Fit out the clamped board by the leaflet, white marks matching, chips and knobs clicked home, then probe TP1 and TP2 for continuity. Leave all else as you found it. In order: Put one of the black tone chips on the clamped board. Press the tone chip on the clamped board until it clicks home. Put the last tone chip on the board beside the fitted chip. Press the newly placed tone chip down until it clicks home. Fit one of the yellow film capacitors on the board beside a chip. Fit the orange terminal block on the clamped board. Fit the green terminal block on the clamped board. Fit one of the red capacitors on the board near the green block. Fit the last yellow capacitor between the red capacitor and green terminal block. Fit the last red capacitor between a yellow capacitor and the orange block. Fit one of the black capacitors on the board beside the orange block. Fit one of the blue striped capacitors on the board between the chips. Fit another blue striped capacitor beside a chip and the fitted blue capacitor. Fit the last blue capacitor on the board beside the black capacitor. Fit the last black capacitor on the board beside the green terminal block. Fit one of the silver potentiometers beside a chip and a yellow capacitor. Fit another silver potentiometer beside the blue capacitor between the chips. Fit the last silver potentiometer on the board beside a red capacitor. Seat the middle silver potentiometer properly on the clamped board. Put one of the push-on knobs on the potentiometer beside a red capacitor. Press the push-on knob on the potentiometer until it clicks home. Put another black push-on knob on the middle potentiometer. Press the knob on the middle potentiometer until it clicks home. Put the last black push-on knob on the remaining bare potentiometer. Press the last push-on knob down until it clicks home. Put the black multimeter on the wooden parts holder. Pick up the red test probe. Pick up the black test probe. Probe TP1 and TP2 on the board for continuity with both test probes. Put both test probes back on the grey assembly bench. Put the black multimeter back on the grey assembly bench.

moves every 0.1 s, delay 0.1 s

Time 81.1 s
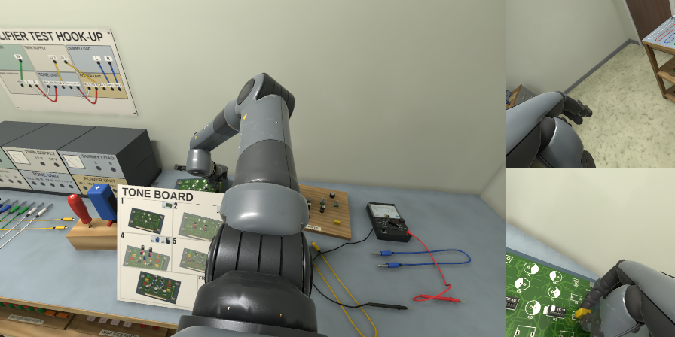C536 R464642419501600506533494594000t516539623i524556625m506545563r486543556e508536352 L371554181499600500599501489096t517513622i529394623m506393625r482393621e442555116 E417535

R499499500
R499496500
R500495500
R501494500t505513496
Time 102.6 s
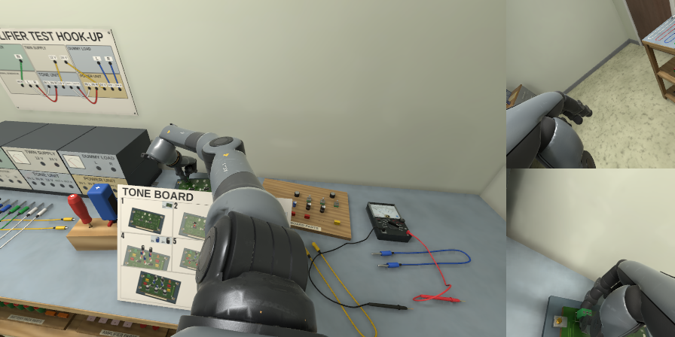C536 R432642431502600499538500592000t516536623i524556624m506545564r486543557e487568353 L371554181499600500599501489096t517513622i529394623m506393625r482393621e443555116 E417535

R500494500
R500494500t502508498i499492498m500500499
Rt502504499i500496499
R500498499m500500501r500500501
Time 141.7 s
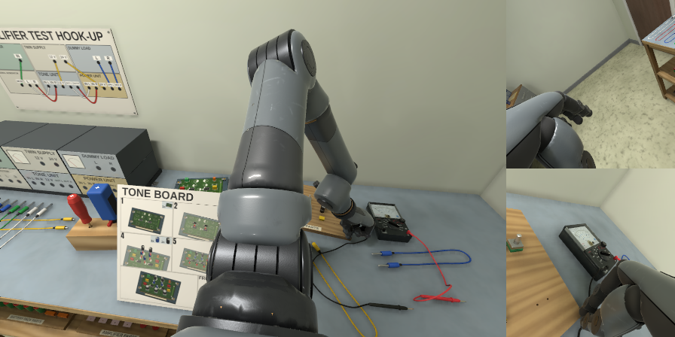C536 R579642361503600495599497514000t515539624i524549624m506544573r487541565e514518344 L371554181499600500599501489096t517513622i529394623m506393625r482393621e443554116 E417535

R493490507498508500500t501488500i502517502m500500502r500500501
R490496510498513500500t501487500i502519501r500500502
R488498513497515500500i501513499
R487499515496516499500
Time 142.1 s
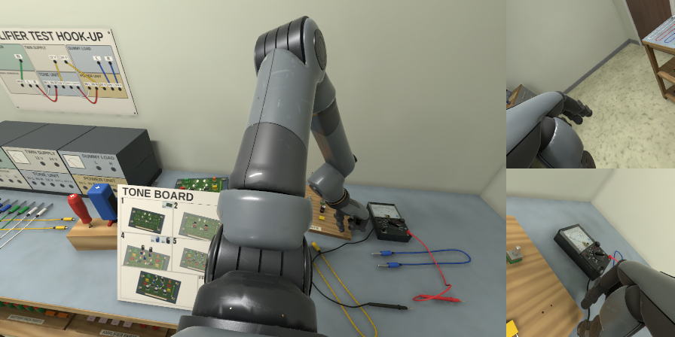C536 R575638364503600492600497500010t516528624i525564626m506544575r487540566e516514341 L371554181499600500599501489096t517513622i529394623m506393625r482393621e443554116 E417535

R485499515496517499500t500499500i500501499
R485499515496517500500
R486498514497517500500
R486499514497517500500
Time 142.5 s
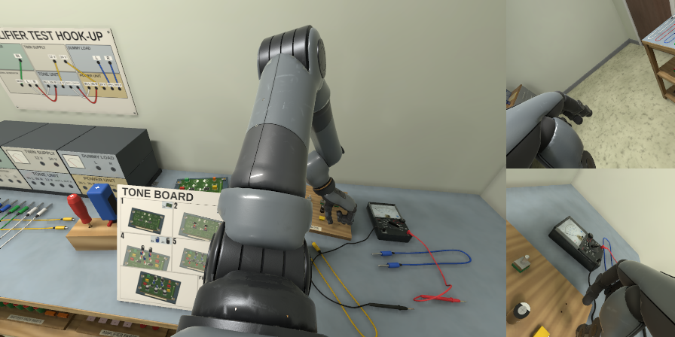C536 R569638370500599485597496475014t516525623i525567625m506544575r487541567e518516342 L371554181499600500599501489096t517513622i529394623m506393625r482393621e443554116 E417535

R486499515497517500500t501501500i500499500
R485499515496517500500
R486499514496516500500
R488500512497515500500
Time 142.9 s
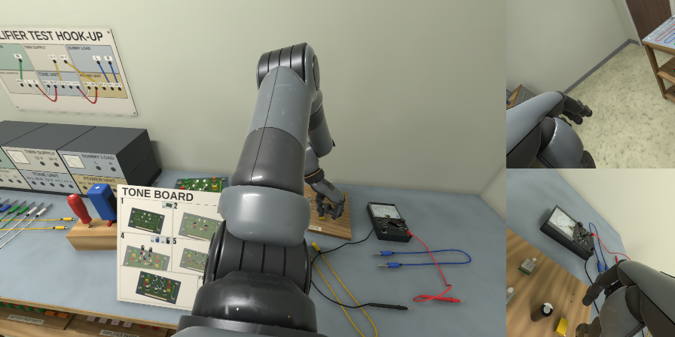C536 R562637376496598480587494451013t517526623i525566625m506544575r487541567e517522345 L371554181499600500599501489096t517513622i529394623m506393625r482393621e443554116 E417535

R491501509498511500500
R494502506499507500500
R497502503
R500501500500501500500
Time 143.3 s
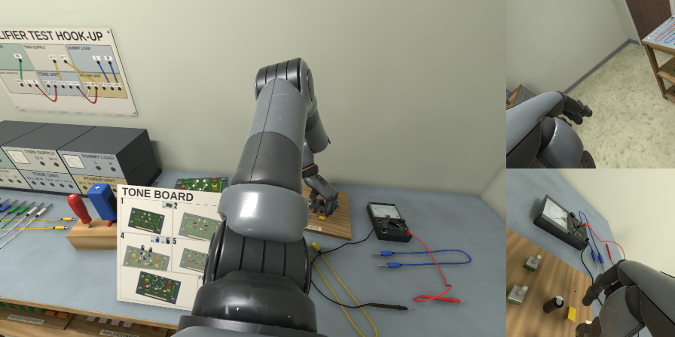C536 R558637380493597478579492439012t517526623i525566625m506544575r487541567e516528348 L371554181499600500599501489096t517513622i529394623m506393625r482393621e443554116 E417535

R500500500
hold
R500501500
R503505499499501500500
R505508499
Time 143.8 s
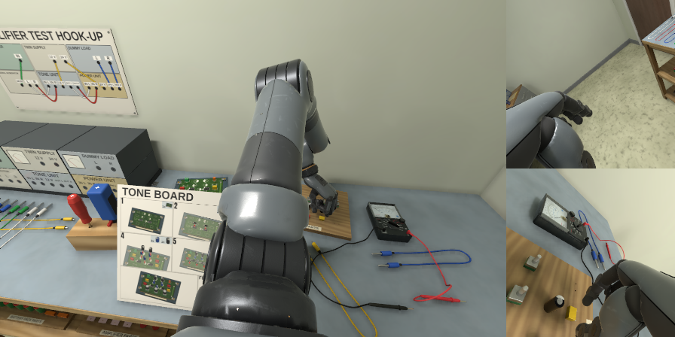C536 R558638380493597478579492439012t517526623i525566625m506544575r487541567e516529348 L371554181499600500599501489096t517513622i529394623m506393625r482393621e443554116 E417535

R504510499500501501500
R502510499
R501508500
R500505500
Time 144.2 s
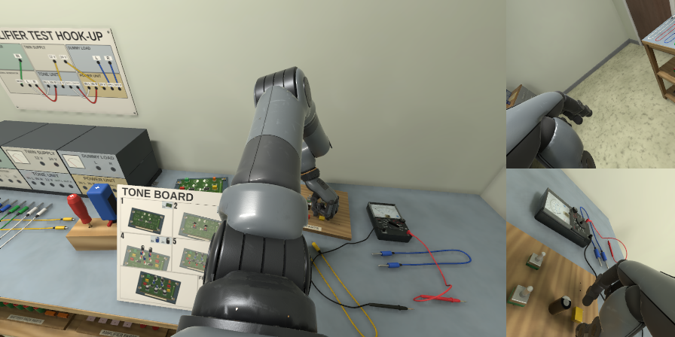C536 R559642379492597478578492438012t517526623i525566625m506544575r487541567e516532350 L371554181499600500599501489096t517513622i529394623m506393625r482393621e443554116 E417535

R500502500
hold
hold
R500500500501500501500t500504500i500496500
R500500500501500502500
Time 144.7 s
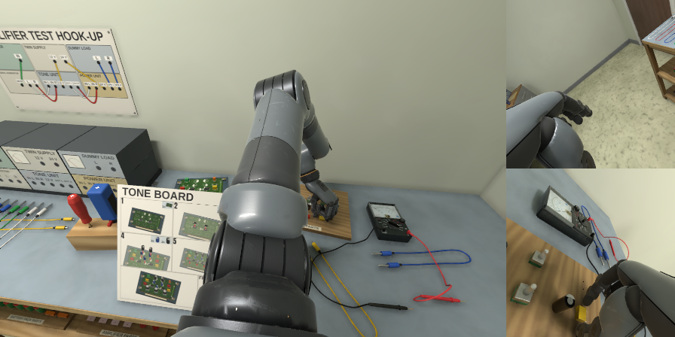C536 R559643379492597478578492438012t517526623i525566625m506544575r487541567e516533350 L371554181499600500599501489096t517513622i529394623m506393625r482393621e443554116 E417535

R501500500501500502500t500504500i500496500
Rt500504500i500497500
Ri500497499m500500499r500500499
Ri500496499m500500497r500500497
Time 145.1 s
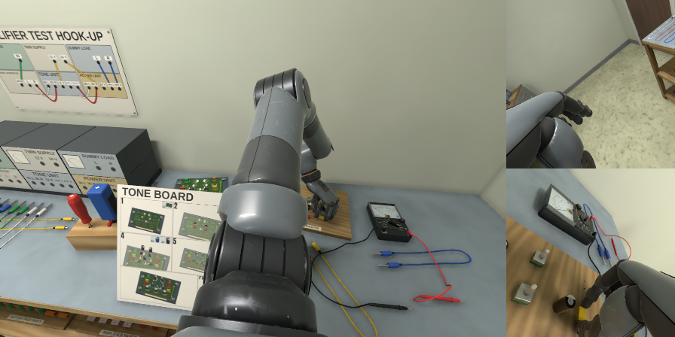C536 R559643380489597479578495438006t517530623i525562625m506544575r487541567e516533350 L371554181499600500599501489096t517513622i529394623m506393625r482393621e443554116 E417535

Rt501503499i500496499
Rt501504499m500500497r500500497
Rm500500497r500500497
Rm500500497
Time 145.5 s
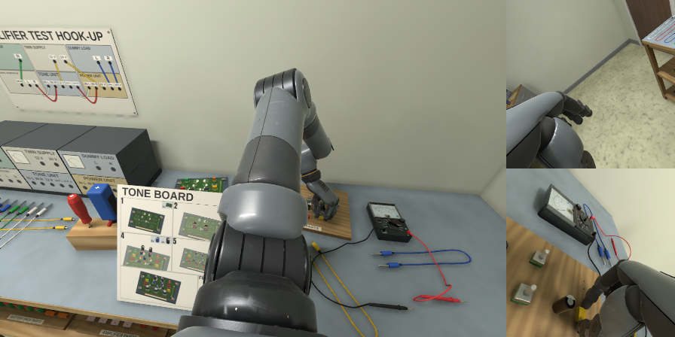C536 R560643379489597479578495438005t517531623i525561625m506544572r487541564e516533350 L371554181499600500599501489096t517513622i529394623m506393625r482393621e443554116 E417535

R500500499500499500500
R504500497500497500500
R509500494500495500500
R512500492500493500500
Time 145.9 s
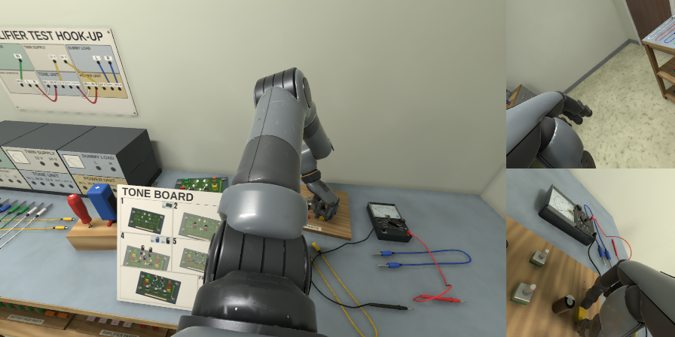C536 R560643379490597479579495439005t517531623i525561625m506544569r487541562e516532350 L371554181499600500599501489096t517513622i529394623m506393625r482393621e443554116 E417535

R511500492500491500500
R511500492500490500500
R510500491500489500500
R510500490500488500500
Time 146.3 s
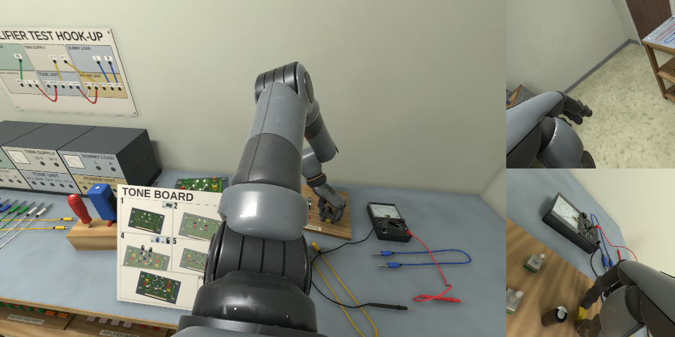C536 R565643376492597478586495450005t517531623i525561625m506544569r487541562e516529349 L371554181499600500599501489096t517513622i529394623m506393625r482393621e443554116 E417535

R510500491500487500500
R510500490500487500500
R510500490500486500500
R510500490500485500500
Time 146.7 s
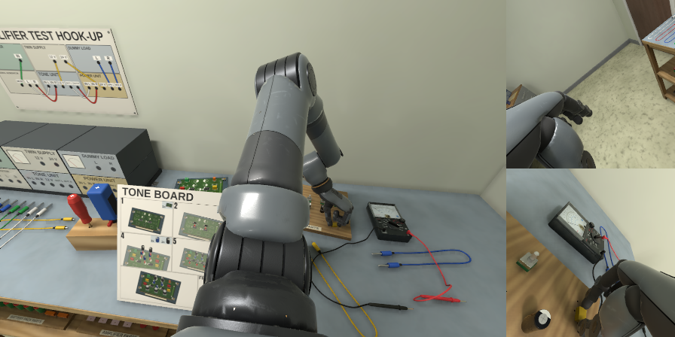C536 R570643371497597477594496467005t517531623i525561625m506544569r487541562e517526347 L371554181499600500599501489096t517513622i529394623m506393625r482393621e443554116 E417535

R509500490500485500500
R509500490500485500500
R509500490500485500500
R509500490500484500500
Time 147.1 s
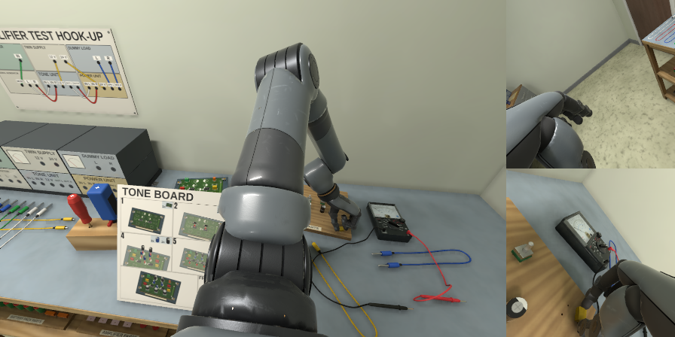C536 R574643367502597477599496489005t517531623i525561625m506544569r487541562e517522345 L371554181499600500599501489096t517513622i529394623m506393625r482393621e443554116 E417535

R508500490500485500500
R506500491500488500500
R504500494500491500500
R503500497
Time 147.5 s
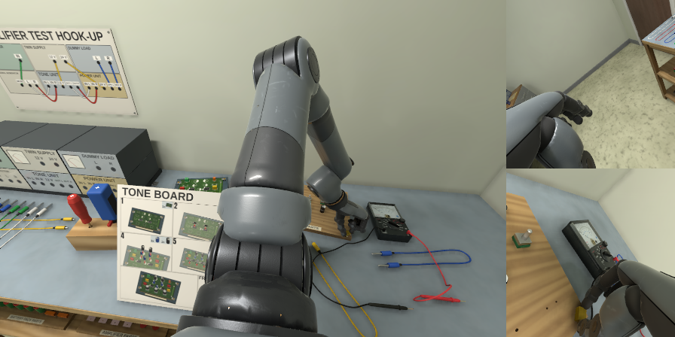C536 R578643363506597478599496511004t517531623i525561625m506544569r487541562e516520344 L371554181499600500599501489096t517513622i529394623m506393625r482393621e443554116 E417535

R501500499500499500500
hold
hold
R501500499500499500500
R502500498
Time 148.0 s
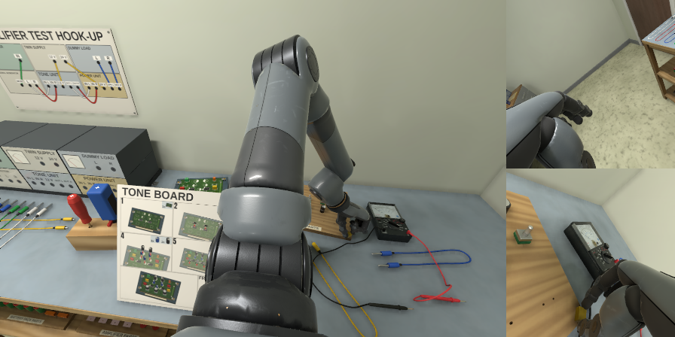C536 R579643362507597479599496515004t517531623i525561625m506544569r487541562e516520344 L371554181499600500599501489096t517513622i529394623m506393625r482393621e443554116 E417535

R502500497500499500500
R502500498500499500500
R503500498500498500500
R503500498
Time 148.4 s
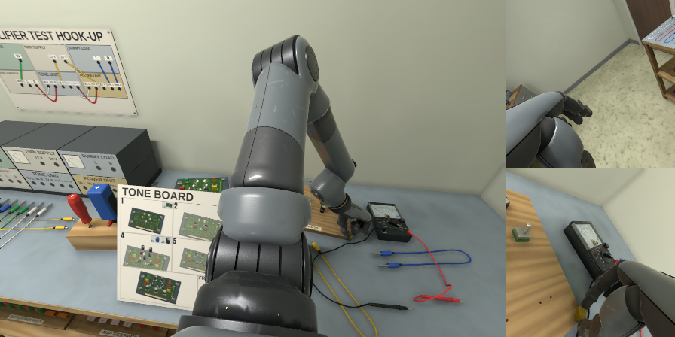C536 R579643362507597479598496517004t517531623i525561625m506544569r487541562e516520344 L371554181499600500599501489096t517513622i529394623m506393625r482393621e443554116 E417535

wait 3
Rt500502500i500498500
Rt500499500i500499500
Ri500501500
Rt500498500i500502500
Rt500498500i500503500
Rt500497500i500503500
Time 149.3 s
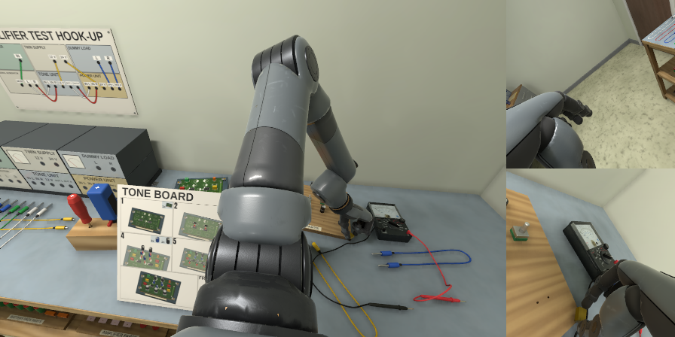C536 R580643361508597479598496518007t516530624i525562625m506544569r487541562e516520344 L371554181499600500599501489096t517513622i529394623m506393625r482393621e443554116 E417535

Rt500496500i500504500m500500502r500500502
R500500499m500500504r500500503
Rm500500504r500500504
R500500500i500501500m500500503
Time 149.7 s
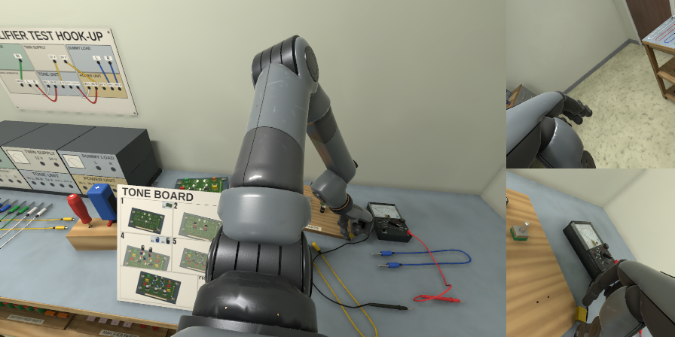C536 R580643361508597479598496518013t516526624i525566625m506544572r487541564e516520344 L371554181499600500599501489096t517513622i529394623m506393625r482393621e443554116 E417535

Rm500500502r500500502
hold
R500500500498499499500m500500501
R499501501495498497500
R499501502492498495500
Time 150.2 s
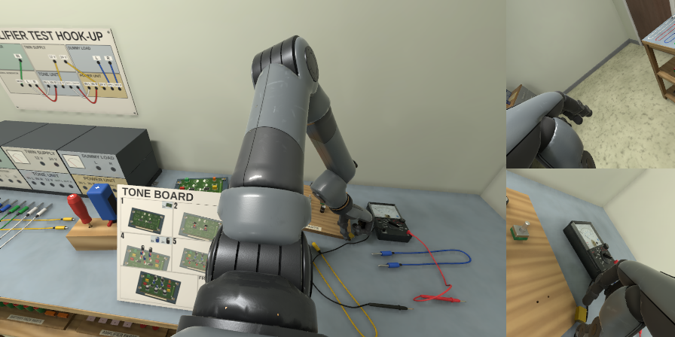C536 R580643361508597478598496519013t516526624i525567625m506544574r487541566e515520345 L371554181499600500599501489096t517513622i529394623m506393625r482393621e443554116 E417535

R499501503491498494500
R499502503490498495500
R499502502490498495500
R499502502491498495500
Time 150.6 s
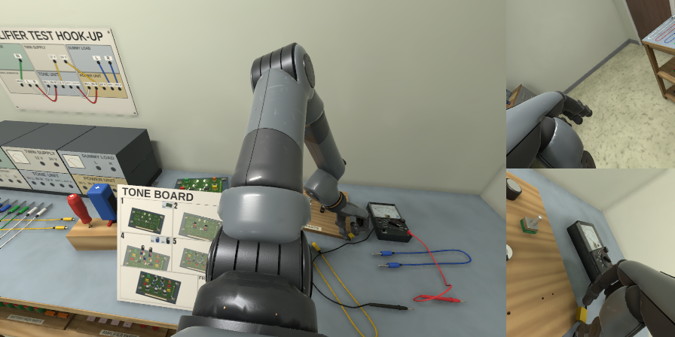C536 R580644361516593466597491523013t516526624i525567625m506544575r487541566e515523346 L371554181499600500599501489096t517513622i529394623m506393625r482393621e443554116 E417535

R499501502491498495500
R498501502491498495500
R499502502491497494500
R499502502491497494500
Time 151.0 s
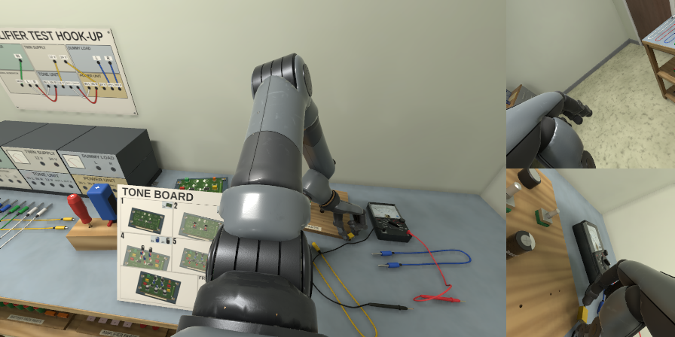C536 R580644362524585454595487527013t516526624i525567625m506544575r487541566e515527348 L371554181499600500599501489096t517513622i529394623m506393625r482393621e443554116 E417535

R499502501491498495500
R499501502493499496500
hold
hold
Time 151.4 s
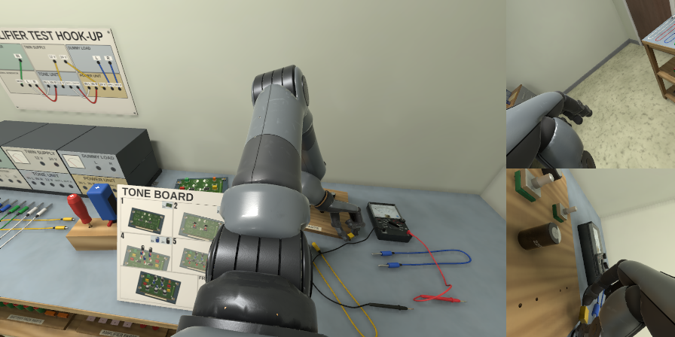C536 R579644362532577445593484532013t516526624i525567625m506544575r487541566e515531350 L371554181499600500599501489096t517513622i529394623m506393625r482393621e443554116 E417535

hold
R499500499
R498500499
hold
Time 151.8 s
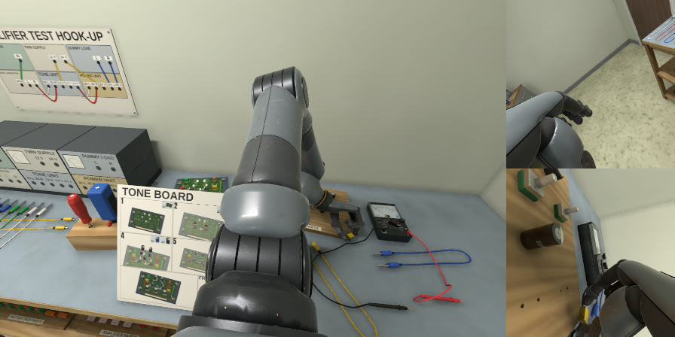C536 R579644362533577444593484532013t516526624i525567625m506544575r487541566e515532350 L371554181499600500599501489096t517513622i529394623m506393625r482393621e443554116 E417535

hold
hold
Rt500505500i499495500
hold
Rt500505500i499495500
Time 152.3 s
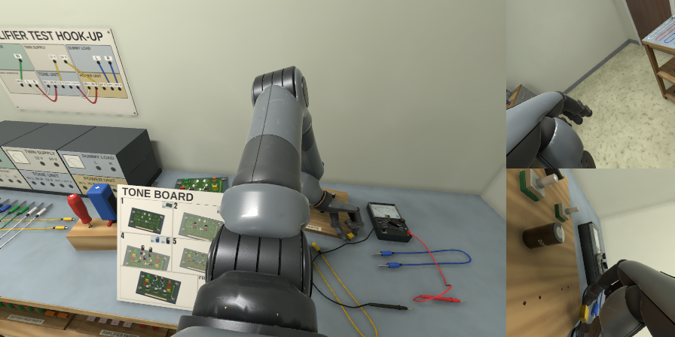C536 R579644362532577444593484532010t516527624i525565625m506544575r487541566e515531350 L371554181499600500599501489096t517513622i529394623m506393625r482393621e443554116 E417535

Rt500505500i499494500
Rt500505500i499494500
Rt501502499i500497499
Rt502506498i500494497m500500499r500500499
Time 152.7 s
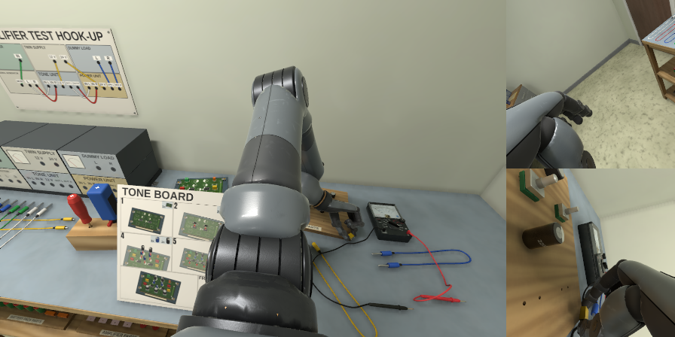C536 R579644362533577445593484532005t516531624i525561626m506544575r487541566e515531350 L371554181499600500599501489096t517513622i529394623m506393625r482393621e443554116 E417535

Rt502510497i499491496m500500497r500500497
Ri499490496
Rt501511497m500500497r500500497
Rt502510497m500500497r500500497
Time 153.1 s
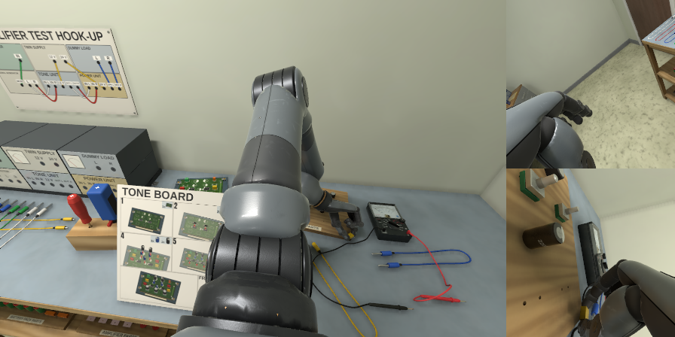C536 R579644362532577445593484532004t516531623i525560625m506544572r487541564e515531350 L371554181499600500599501489096t517513622i529394623m506393625r482393621e443554116 E417535

Rm500500497
Rm500500497r500500497
R500499500
R500497500i499490497m500500497r500500497
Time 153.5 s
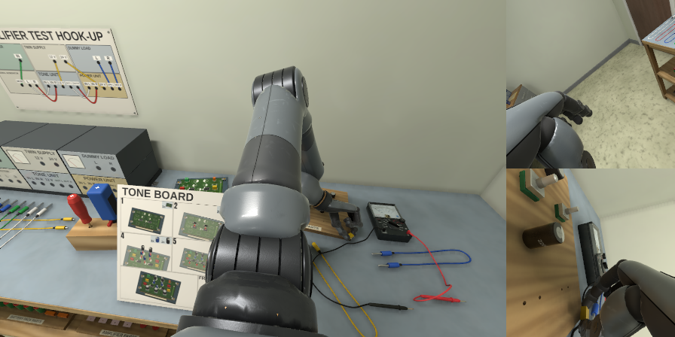C536 R579644362532577444593484532004t515532623i525560625m506544568r487541560e515531350 L371554181499600500599501489096t517513622i529394623m506393625r482393621e443554116 E417535

R500495500
R500494500501500500500
R500494500504502501500m500500497r500501499
R499494501509504501500
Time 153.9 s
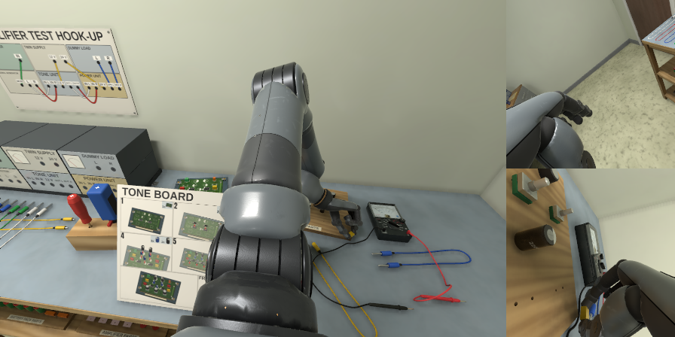C536 R579642362532577445593483532003t515532623i525560625m506544566r487541558e515530349 L371554181499600500599501489096t517513622i529394623m506393625r482393621e443554116 E417535

R499494501512505501500
R499493501514506502500m500501499r500501499e503486493
R499493502516507502500
R498495502517507502500
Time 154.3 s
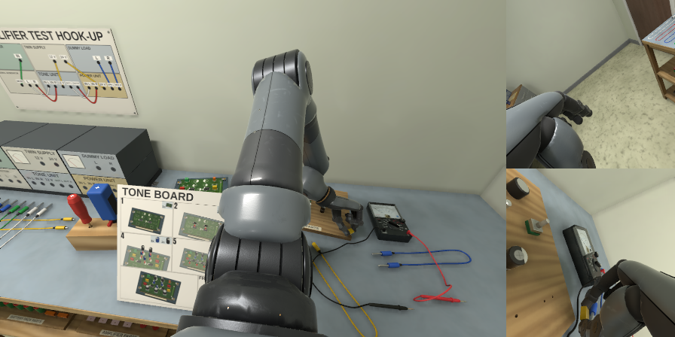C536 R578640363526587459596481520004t515532623i525560625m506544563r487542557e515525347 L371554181499600500599501489096t517513622i529394623m506393625r482393621e443554116 E417535

R499496501515506501500
R498498501513506501500
R498499501512506502500
R499499501513506502500
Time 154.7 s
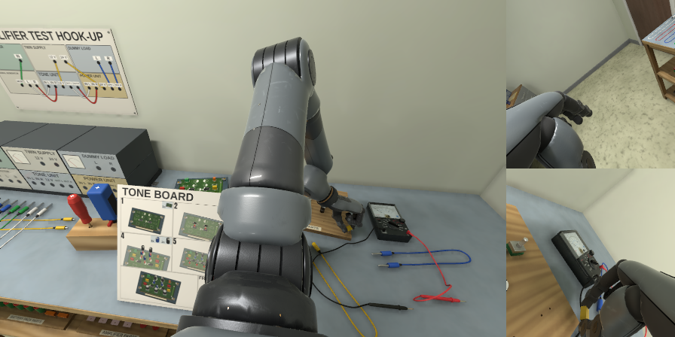C536 R577639364521595476598480507004t515532623i525560625m506545563r486542557e515520345 L371554181499600500599501489096t517513622i529394623m506393625r482393621e443554116 E417535

R499499501515506502500t504510497r500501500
R498500501516507502500
R497500502517507502500
R497500502517507502500
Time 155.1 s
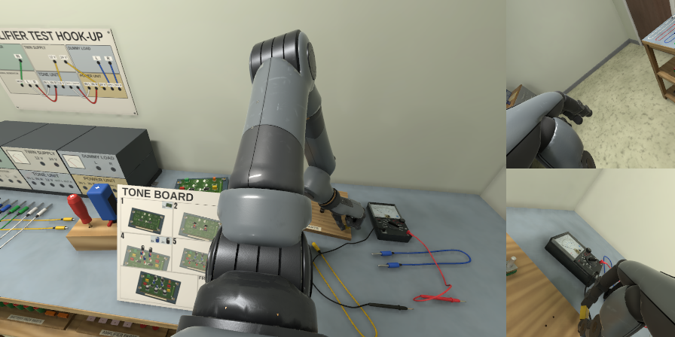C536 R576639366517598497598482492004t516532623i525560625m506545563r486543557e514518343 L371554181499600500599501489096t517513622i529394623m506393625r482393621e443554116 E417535

R497500501516507501500
R497500502516508501500
R498501501517508502500
R498501502517507502500
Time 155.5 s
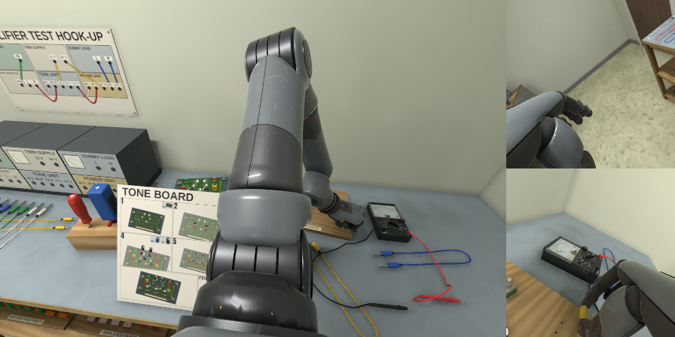C536 R575639368516597520597488478004t517532623i525560625m506545563r486543557e513517343 L371554181499600500599501489096t517513622i529394623m506393625r482393621e443554116 E417535

R497501501517507502500
R497501502517508501500
R497502501517508501500
R498502502517508501500
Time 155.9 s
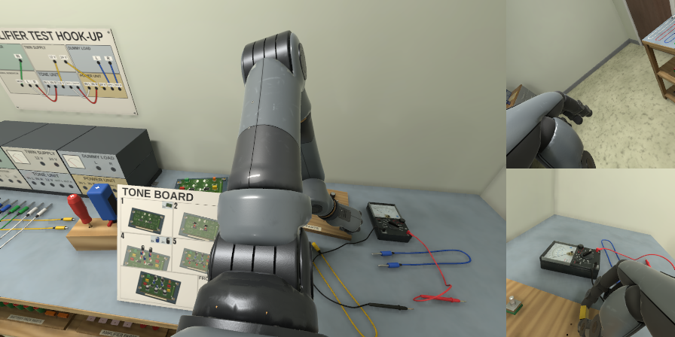C536 R574639369517589542594498466004t517532623i525560625m506545563r486543557e511518344 L371554181499600500599501489096t517513622i529394623m506393625r482393621e443554116 E417535

R497503502517508502500
R497504503517507502500
R497504503516507501500
R496505503515507501500
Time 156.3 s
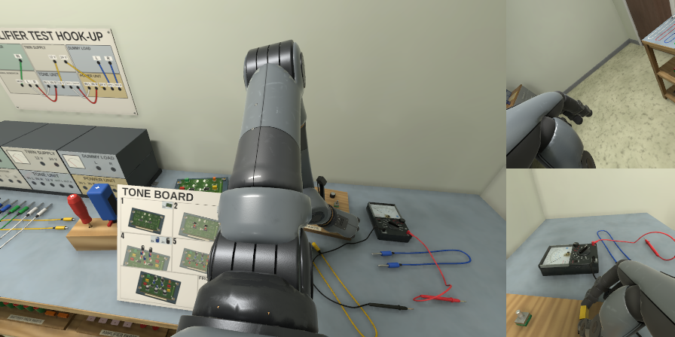C536 R573640371520577561590510457004t517532623i525560625m506545563r486543557e511521345 L371554181499600500599501489096t517513622i529394623m506393625r482393621e443554116 E417535

R497505502513506502500
R498504501511505501500
R499502501507503500500
hold
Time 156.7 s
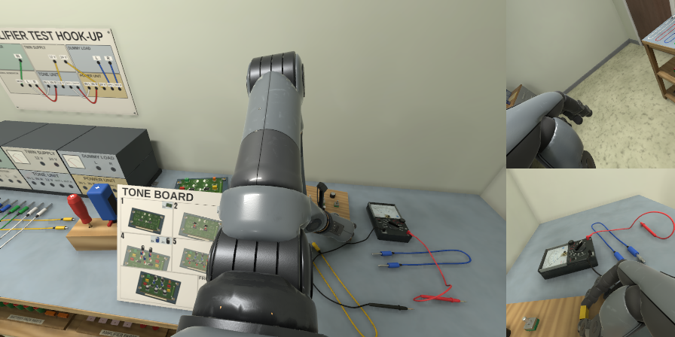C536 R572641372524565572586520453004t517532623i525560625m506545563r486543557e512525347 L371554181499600500599501489096t517513622i529394623m506393625r482393621e443554116 E417535

hold
hold
R500502501500500497500
R499503502500500494500t502509498i499489496
R499505502499500495500
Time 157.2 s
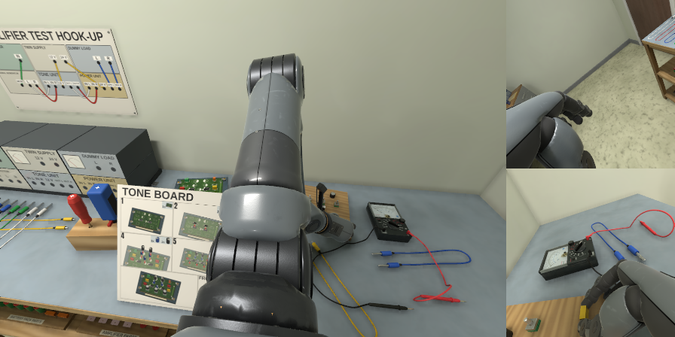C536 R572642372526564573586519453004t517532623i525560625m506545563r486543557e513526348 L371554181499600500599501489096t517513622i529394623m506393625r482393621e443554116 E417535

R500505501
R500505500
R500503500
R500503500
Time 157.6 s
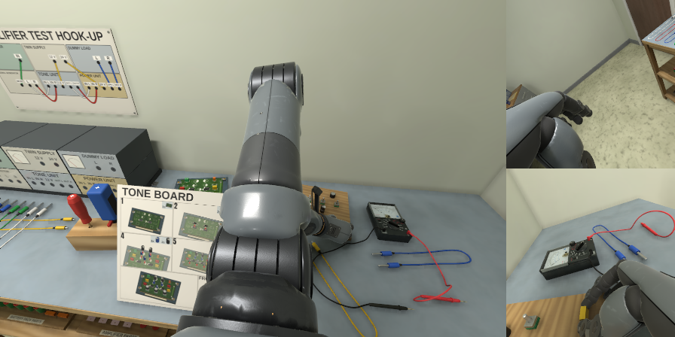C536 R572644373529563572587515453005t516531623i525560625m506545563r486543557e513529349 L371554181499600500599501489096t517513622i529394623m506393625r482393621e443554116 E417535

R500504500
hold
hold
hold
